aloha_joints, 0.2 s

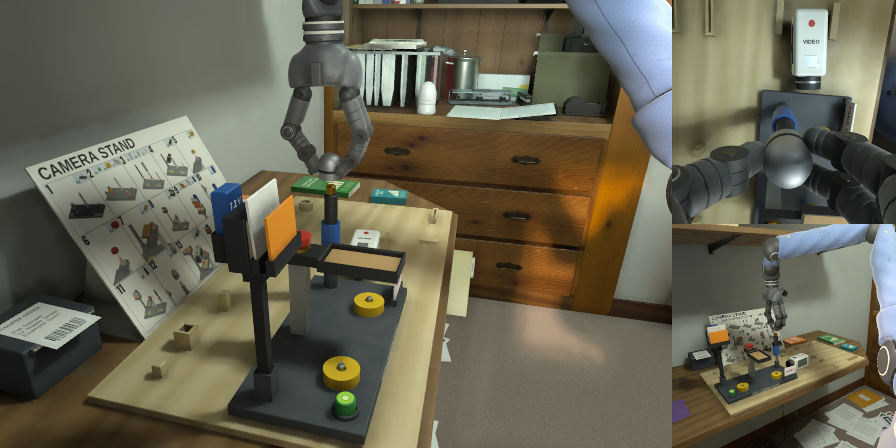R joints 6 138 -6 110 -73 46 -21, 506 -634 251, -2 3 -100, -67 74 3, 25, tips 0 -24 176, 15 23 178, -15 24 178. Torso joints 413. Base. Camera 913 -4 461, -51 -77 -39, -83 56 0
[0.099, 2.402, -0.098, 1.915, -1.278, 0.806, -0.359, 0.16, 0.000, -0.024, 0.176, 0.015, 0.023, 0.178, -0.015, 0.024, 0.178, 0.413, 0.000, 0.000, 0.000]

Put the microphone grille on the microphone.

[0.105, 2.394, -0.096, 1.921, -1.272, 0.796, -0.341, 0.07, 0.000, -0.006, 0.170, 0.015, 0.009, 0.173, -0.015, 0.010, 0.173, 0.413, 0.000, 0.000, 0.001]
